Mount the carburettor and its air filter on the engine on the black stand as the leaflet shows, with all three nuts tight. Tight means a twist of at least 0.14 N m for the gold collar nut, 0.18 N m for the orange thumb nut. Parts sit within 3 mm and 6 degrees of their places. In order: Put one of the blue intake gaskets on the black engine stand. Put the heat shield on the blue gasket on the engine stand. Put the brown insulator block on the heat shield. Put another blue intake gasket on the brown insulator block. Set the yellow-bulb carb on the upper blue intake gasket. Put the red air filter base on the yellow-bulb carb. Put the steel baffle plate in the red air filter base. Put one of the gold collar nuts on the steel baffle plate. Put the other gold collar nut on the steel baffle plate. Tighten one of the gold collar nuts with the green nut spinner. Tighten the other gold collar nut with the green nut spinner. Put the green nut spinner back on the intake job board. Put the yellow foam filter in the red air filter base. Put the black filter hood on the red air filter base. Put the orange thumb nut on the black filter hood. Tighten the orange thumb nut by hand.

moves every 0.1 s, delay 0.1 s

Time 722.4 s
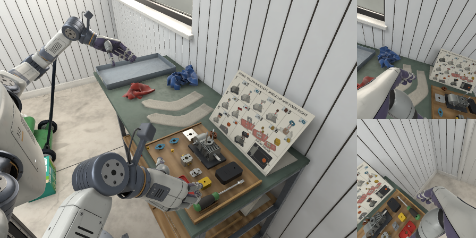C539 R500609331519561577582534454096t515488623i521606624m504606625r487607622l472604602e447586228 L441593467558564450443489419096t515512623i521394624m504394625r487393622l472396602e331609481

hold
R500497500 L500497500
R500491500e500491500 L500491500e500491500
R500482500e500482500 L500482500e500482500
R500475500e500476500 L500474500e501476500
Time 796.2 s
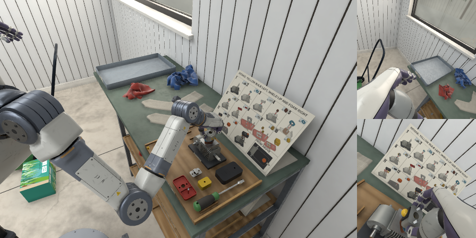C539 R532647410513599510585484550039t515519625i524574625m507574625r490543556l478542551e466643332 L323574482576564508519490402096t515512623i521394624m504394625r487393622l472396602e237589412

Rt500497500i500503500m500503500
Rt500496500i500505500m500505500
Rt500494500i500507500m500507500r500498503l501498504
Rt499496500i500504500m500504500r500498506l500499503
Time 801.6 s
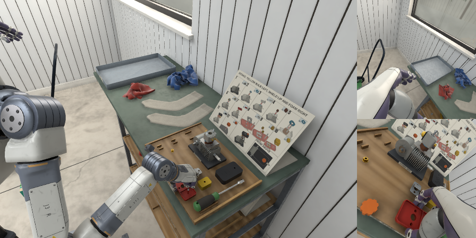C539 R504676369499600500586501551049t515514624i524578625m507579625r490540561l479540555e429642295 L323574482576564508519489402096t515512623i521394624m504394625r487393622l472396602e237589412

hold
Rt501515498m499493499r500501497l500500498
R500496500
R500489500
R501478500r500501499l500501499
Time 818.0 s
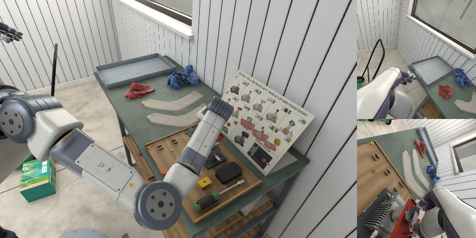C539 R531640409536591522449500586010t515530624i515564626m506545563r490542556l478541551e488610312 L323574482576564508519489402096t515512623i521394624m504394625r487393622l472396602e237589412

R500501502
R499501501
hold
R498500499
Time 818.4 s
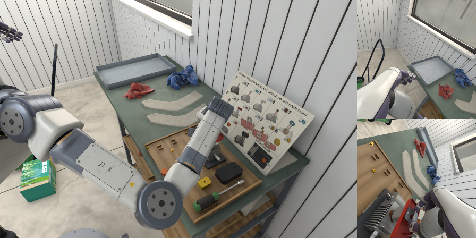C539 R531640410536591521449500586010t515530624i515564626m506545563r490542556l478541551e488610312 L323574482576564508519489402096t515512623i521394624m504394625r487393622l472396602e237589412

R499500498
R500500498
R501501499
R500501500
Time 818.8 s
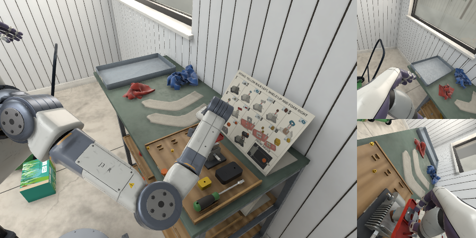C539 R531640409536591521449500586010t515530624i515564626m506545563r490542556l478541551e488610312 L323574482576564508519489402096t515512623i521394624m504394625r487393622l472396602e237589412

R500502500
hold
R500501500
hold
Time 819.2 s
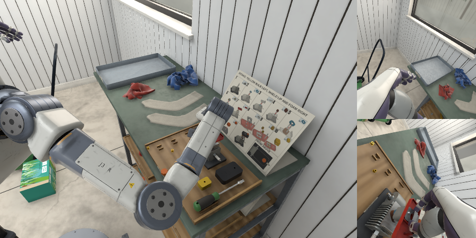C539 R531641409536591521449500586010t515530624i515564626m506545563r490542556l478541551e488610312 L323574482576564508519490402096t515512623i521394624m504394625r487393622l472396602e237589412

hold
R500501500
R500502500
hold
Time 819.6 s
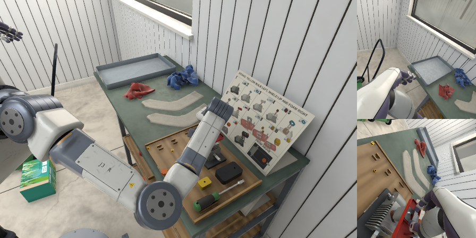C539 R531641409536591521449500586010t515530624i515564626m506545563r490542556l478541551e488610312 L323574482576564508519489402096t515512623i521394624m504394625r487393622l472396602e237589412

hold
hold
Rt501504499i501495499
Rt501500500i500499500
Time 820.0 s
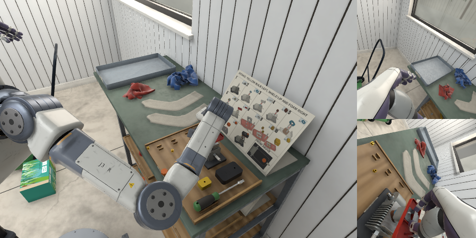C539 R531641409536591521449500586010t514530624i515564626m506545563r490542556l478541551e488610312 L323574482576564508519490402096t515512623i521394624m504394625r487393622l472396602e237589412

Rt500498500i500502500
Rt500496500i500504500
Rt500495500i500505500m500500502r500499502l500499501
Rt501494500i500503499m500498507r500497503l501497503
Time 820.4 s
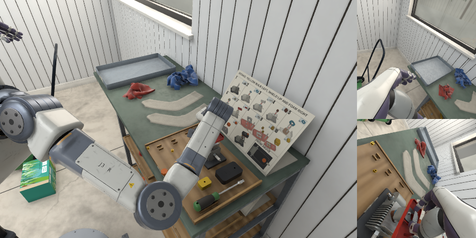C539 R531641409536591521449500586013t514528624i515568626m506545563r490542556l478541551e488610312 L323574482576564508519489402096t515512623i521394624m504394625r487393622l472396602e237589412

Rm500498507r500499506l501498505
Rt502495501m500499507r500500504
R500494500t502497500i500499500m500499503r500499503l500500502
R500481500t501500500m500500502r500500502l500500502
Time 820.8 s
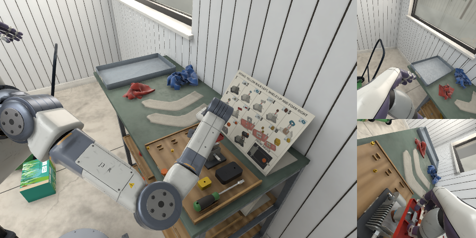C539 R531641409536591521449500586019t515522625i515570625m507543571r490540562l479539556e488611312 L323574482576564508519490402096t515512623i521394624m504394625r487393622l472396602e237589412

R500471500t500502500m500500502r500500502
R500469500r500500502
R500477500t499502500m500501502r500500502l501500502
Rr500500502
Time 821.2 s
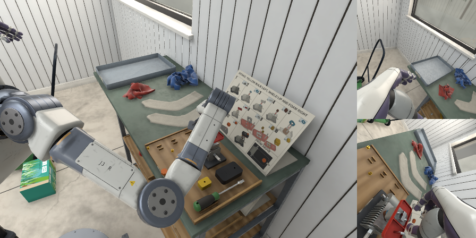C539 R531631409536591522449500586017t516524625i515569625m507543573r490540564l479539558e489608312 L323574482576564508519490402096t515512623i521394624m504394625r487393622l472396602e237589412

R500497500
Rl500500501
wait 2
Rt500496501i500505502
Rt500485502i499517502
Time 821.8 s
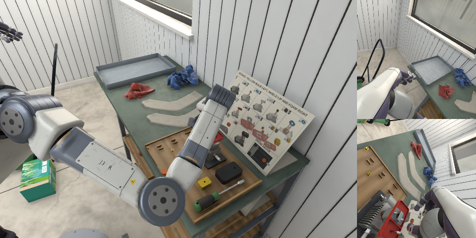C539 R531630409536591521449500586017t515524624i515569625m507543574r490540566l479539560e490607313 L323574482576564508519489402096t515512623i521394624m504394625r487393622l472396602e237589412

Rt500473500i500525500
Rt500470498i500527497
Rt500478497i501519497
Ri501510498
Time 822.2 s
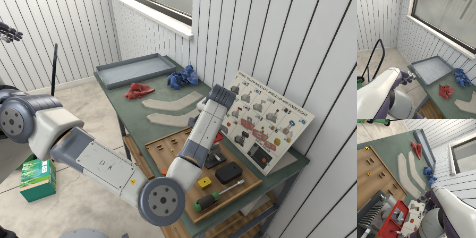C539 R531630409536591521449500586062t515494625i515599625m507543574r490540566l479539560e490607313 L323574482576564508519490402096t515512623i521394624m504394625r487393622l472396602e237589412

hold
hold
R494505502500503502500t500510501i499495501e499499497
R487511503500506504500t500516500i499488501
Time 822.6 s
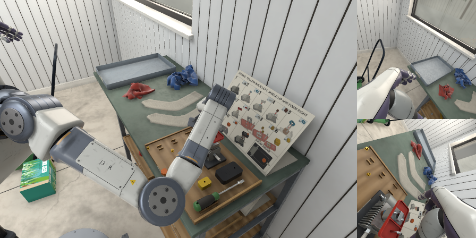C539 R531630409536591521449500586071t515488623i516604624m507543574r490540566l479539560e490607313 L323574482576564508519490402096t515512623i521394624m504394625r487393622l472396602e237589412

R478518504500510506500t500515498i500488501
R474521504500512507500t500511493i500491499
R471524504500513508500t501512485i500491489
R470525504500514509500t501510486i501489484
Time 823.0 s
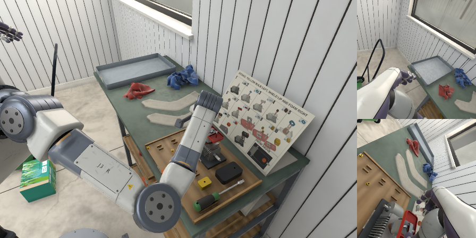C539 R522637411531594516461497592043t515508619i515589625m507543574r490540566l479539560e487610310 L323574482576564508519489402096t515512623i521394624m504394625r487393622l472396602e237589412

R470525505500514509500t501511490i501490484
R471524505501513508500t501514496i501491492
R472523505501512508500t501512498i501490497
R473523504501512508500i501489500
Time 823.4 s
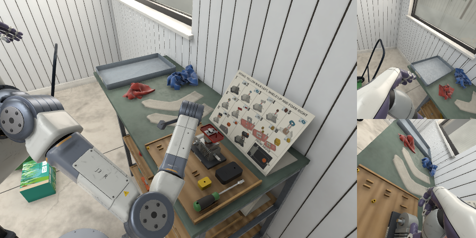C539 R510647412523597512480493598020t517524607i516574608m507543574r490540566l479539560e483615308 L323574482576564508519490402096t515512623i521394624m504394625r487393622l472396602e237589412

R474522504500512508500t500499499i501496499m500500499r500500499l500500499
R475522504500512507500t500495500i501496500m499500500r500501500l500501500
R477521504500511507500t500498500
R479521503500511507500t500502500m500500501r500500501
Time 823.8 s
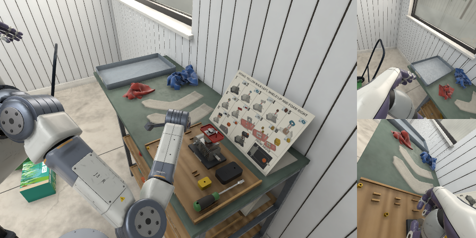C539 R500655414514599509497491600015t517525606i518566607m506543574r490540566l479539559e478621307 L323574482576564508519490402096t515512623i521394624m504394625r487393622l472396602e237589412

R485523502500510506500
R490525502500509505500t500504499i500495498m501500500r500500499
R494526501500508505500t501511496i502488495m500500497r500500497l500500498
R496525501500507505500t500502500i500498500m500500499r500500499l500499500
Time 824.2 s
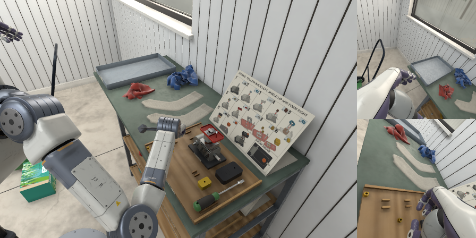C539 R494665415507599508511492599009t517529605i518562607m507543574r490540566l479540560e473628308 L323574482576564508519490402096t515512623i521394624m504394625r487393622l472396602e237589412

R498519500500505504500t500498502i499505502m500500501r500500501
R500514500500504502500m500500502
R500510500501503501500
R501508500501502501500
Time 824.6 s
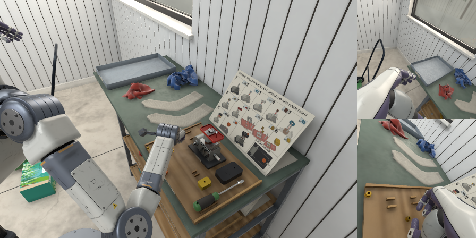C539 R493672415503600507518492598009t517530606i518564607m507543574r490540566l478539560e469632308 L323574482576564508519490402096t515512623i521394624m504394625r487393622l472396602e237589412

R500506500500501501500
R500505500500501501500
hold
hold
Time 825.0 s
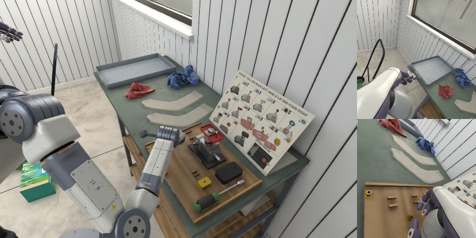C539 R493674415502600508520492598009t517529607i518564607m506543574r490540566l478539560e467633309 L323574482576564508519490402096t515512623i521394624m504394625r487393622l472396602e237589412

hold
R501507500499499500500
R501514500
R501517500
R500514500500499500500
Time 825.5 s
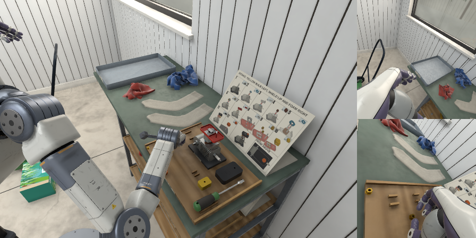C539 R493677415502600507519493598010t517529607i518564607m506543574r490540566l478539560e467633309 L323574482576564508519490402096t515512623i521394624m504394625r487393622l472396602e237589412

R500508500
hold
hold
Rt500505500i500495500
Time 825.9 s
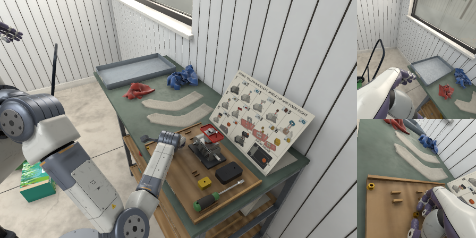C539 R493680415502600507518493598010t517529607i518564607m506543574r490540566l478539560e467634309 L323574482576564508519490402096t515512623i521394624m504394625r487393622l472396602e237589412

hold
Ri500495500
Ri500495500
Rt500501500i500495500
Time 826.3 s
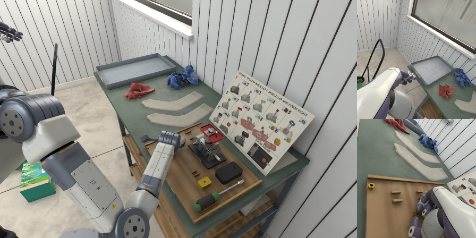C539 R493680415502600507518493598002t517534607i518559608m506543574r490540566l478539560e467634309 L323574482576564508519489402096t515512623i521394624m504394625r487393622l472396602e237589412

Rt500502500i500495500
Rt500499499i500499499
Rt501502498i501497498m500500498r500500498l501501498
Rm500500497r500500497
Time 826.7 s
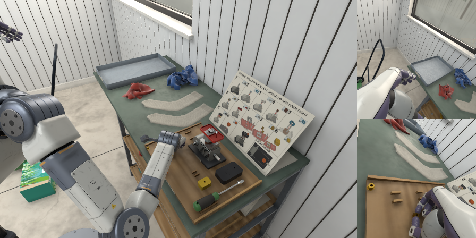C539 R493680415502600507518493598001t517534607i518557608m506543574r490540566l478539560e467634309 L323574482576564508519490402096t515512623i521394624m504394625r487393622l472396602e237589412

Rt501504498i501497498m500500497r500500497l501500497
Ri500497499m500500497r500500497l500500497
Rm500500497r500500497
Ri500496499m500500497r500500497l500500498
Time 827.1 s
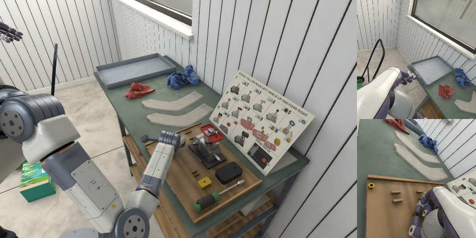C539 R493680415502600507518493598000t518535606i519556607m507543571r490540562l479539556e466634309 L323574482576564508519489402096t515512623i521394624m504394625r487393622l472396602e237589412

Rt500504499m500500497r500500497l500501498
R500496500
R500492500m500500497r500501498l500501498
R500488500
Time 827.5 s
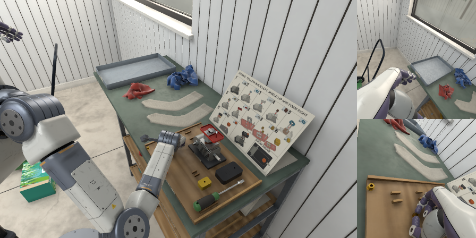C539 R493680415502600507518493598000t517535606i519556608m507543567r490540559l479540553e467634309 L323574482576564508519490402096t515512623i521394624m504394625r487393622l472396602e237589412

R500485500
R500476500500497500500m500501499r499501499
R500465500500494500500
R504453500500490500500
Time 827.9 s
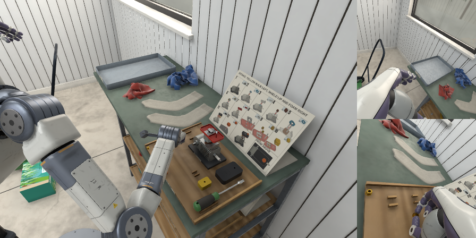C539 R493674415502600507517493598000t517535606i519556608m507544565r490541558l478541552e469632309 L323574482576564508519489402096t515512623i521394624m504394625r487393622l472396602e237589412

R509447500500487501500
R523450499500485501500
R537458498500484501500
R549467497500485500500
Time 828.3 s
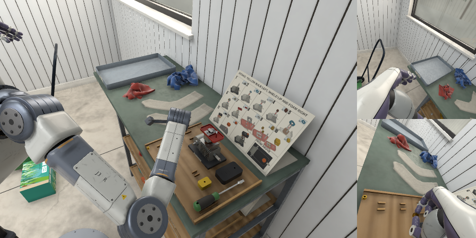C539 R499653414500600507499493600000t517535606i519556608m507544564r490542557l478541552e479622309 L323574482576564508519490402096t515512623i521394624m504394625r487393622l472396602e237589412

R554472497500485500500
R555476497500486500500
R556477497500486500500
R553483498499486500500
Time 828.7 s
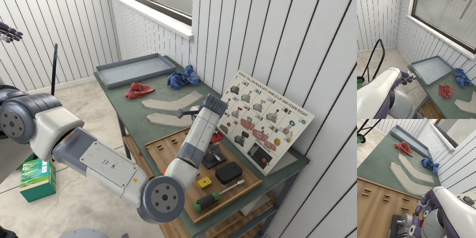C539 R520642413498600508479492597000t517535606i519556608m507544564r490542557l478541552e489611316 L323574482576564508519490402096t515512623i521394624m504394625r487393622l472396602e237589412

R549489498499487500500
R532502498500491500500
R515512498500495499500
R502515499
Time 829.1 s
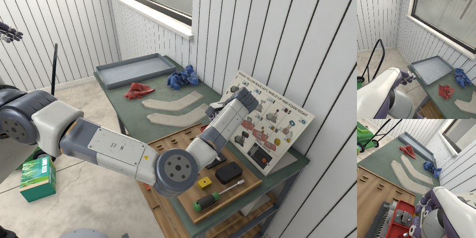C539 R536639413497600507464492593000t517535606i519556608m507544564r490542557l478541552e497601326 L323574482576564508519489402096t515512623i521394624m504394625r487393622l472396602e237589412

R499509499
R500504500500500500500
hold
hold
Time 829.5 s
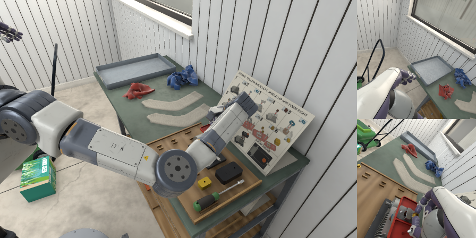C539 R536643412497600507463493593000t517535606i519556608m507544564r490542557l478541552e497602327 L323574482576564508519490402096t515512623i521394624m504394625r487393622l472396602e237589412

hold
hold
R500501501501500499500t501503499i501496497r500501500
R500502502502500498500
R500504501
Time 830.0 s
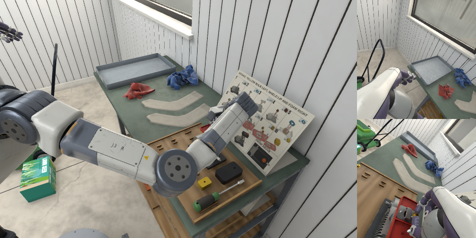C539 R536643413497600507463493593000t517535606i519556608m507544564r490542557l478541552e497602327 L323574482576564508519490402096t515512623i521394624m504394625r487393622l472396602e237589412

R500504500
R500504500
R500504500
hold
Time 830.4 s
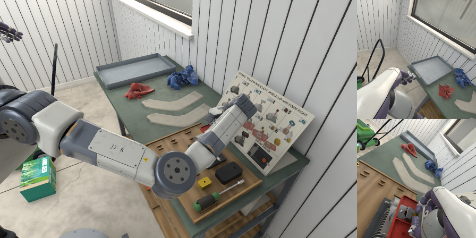C539 R536644413499600508463492593000t518535606i519556608m507544564r490543557l478541552e496604327 L323574482576564508519489402096t515512623i521394624m504394625r487393622l472396602e237589412

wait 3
Rt500501500i500498499
Rt500499500i500499500
Rt500498500i500502500
Rt500496500i500504499
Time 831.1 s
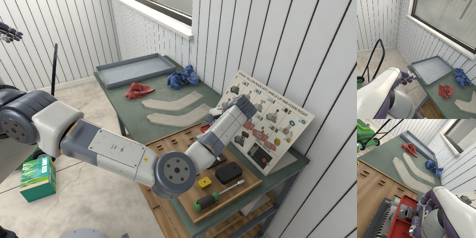C539 R536645413499600508463492593001t518534606i518557608m507544564r490543557l478541552e496604327 L323574482576564508519489402096t515512623i521394624m504394625r487393622l472396602e237589412

Rt500496500i500504499
Rt500499500
Ri499503500m500499504r500500502l500499503
Rm500499507r500497504l500499504
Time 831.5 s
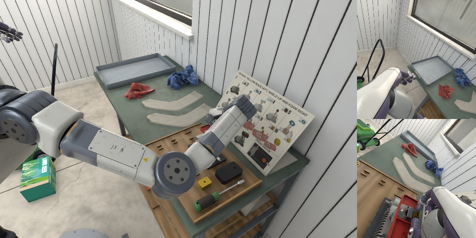C539 R536645413499600508463492593007t518531606i518561607m507544564r490543557l478541552e496604327 L323574482576564508519490402096t515512623i521394624m504394625r487393622l472396602e237589412

Rm500499507r500497504l500499503
Rm500500505r500498504
Rm500500503l501500502
Rr500500502
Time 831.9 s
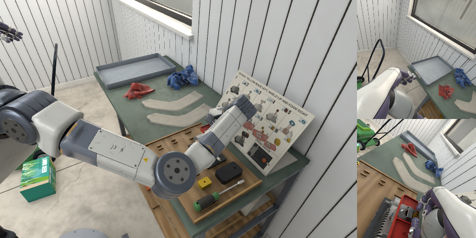C539 R536645413499600508463492593006t518532606i518563607m507543572r490539563l478539556e496604327 L323574482576564508519490402096t515512623i521394624m504394625r487393622l472396602e237589412

Rm499500501r500500502
R500498500r500500502l500500502
R500488500
R498476500t500498500i500502500r500501501
R491471501500506500500
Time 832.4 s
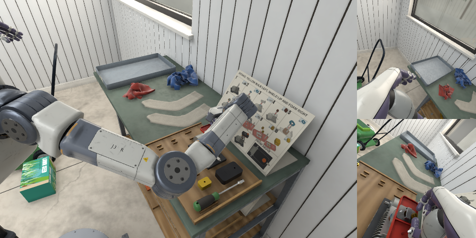C539 R536642413499600508463492593007t518532606i518563607m506543574r490540565l478539559e496603327 L323574482576564508519489402096t515512623i521394624m504394625r487393622l472396602e237589412

R481477502500512500500
R466498503500516500500
R454518503500518500500
R448531503500519501500
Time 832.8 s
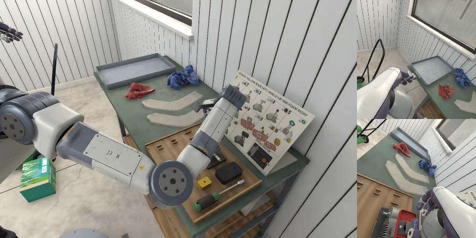C539 R527637414500600508478492597009t518530606i518565607m506543574r490540566l478539559e494605321 L323574482576564508519489402096t515512623i521394624m504394625r487393622l472396602e237589412

R447532504500519501500
R446532505500519501500
R445533505500519501500
R446533505501519501500
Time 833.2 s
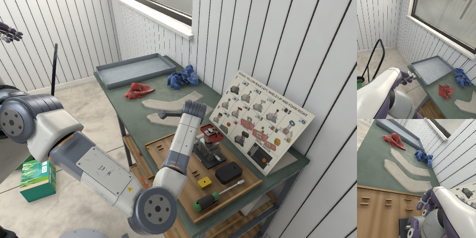C539 R506649415502600508504492600009t518530606i518565607m506543574r490540566l478539559e484616312 L323574482576564508519490402096t515512623i521394624m504394625r487393622l472396602e237589412

R447532504501519501500
R448532504500519500500
R448531505500518500500
R449531505500518500500
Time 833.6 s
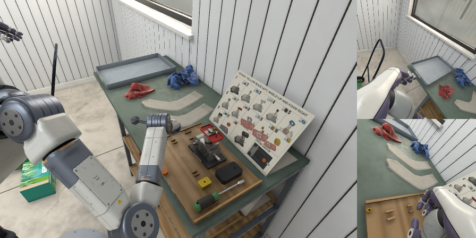C539 R488660417503600508526492596009t518530606i518565607m506543574r490540566l478539559e473628309 L323574482576564508519490402096t515512623i521394624m504394625r487393622l472396602e237589412

R451529505500517500500
R462522504500514500500
R473515503500510500500
R486509501
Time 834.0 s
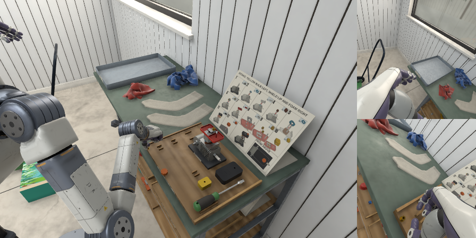C539 R468672419504600507549492587009t518530606i518565607m506543574r490540566l478539559e455643312 L323574482576564508519489402096t515512623i521394624m504394625r487393622l472396602e237589412

R493506500500502500500
R498503500500501500500
hold
R500500500
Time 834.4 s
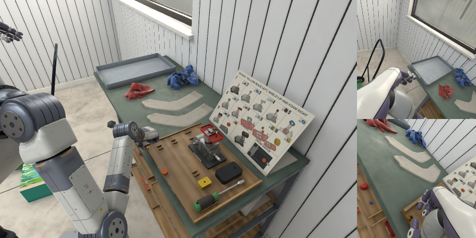C539 R465674419504600507552492585009t518530606i518565607m506543574r490540566l478539559e450646313 L323574482576564508519490402096t515512623i521394624m504394625r487393622l472396602e237589412

hold
hold
R501504500500498500500
R501507500500496500500
R501511500500496500500
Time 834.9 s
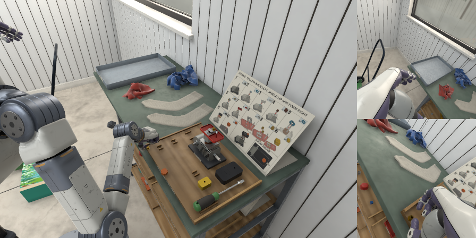C539 R465675419504600507550492586009t518530606i518565607m506543574r490540566l478539559e450646313 L323574482576564508519490402096t515512623i521394624m504394625r487393622l472396602e237589412

R500512500500496501500
R499512500
R500510500
R500506500
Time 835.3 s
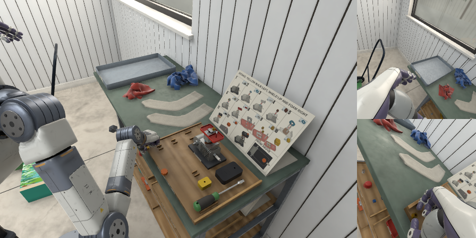C539 R465679419503600507547493588009t518530606i518565607m506543574r490540566l478539559e451645312 L323574482576564508519490402096t515512623i521394624m504394625r487393622l472396602e237589412

hold
hold
Rt500505500i500496500
hold
Ri500495500
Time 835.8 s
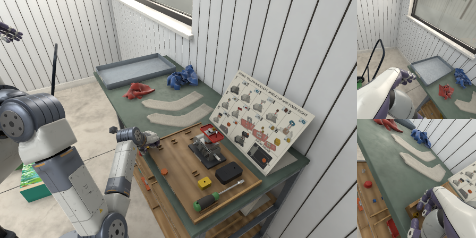C539 R465680419503600507547492588008t518531606i518564607m506543574r490540566l478539559e451645311 L323574482576564508519490402096t515512623i521394624m504394625r487393622l472396602e237589412

Ri501495500m500501501
Ri501495500
Rt500501500i501495500
Rt500502500i500495500
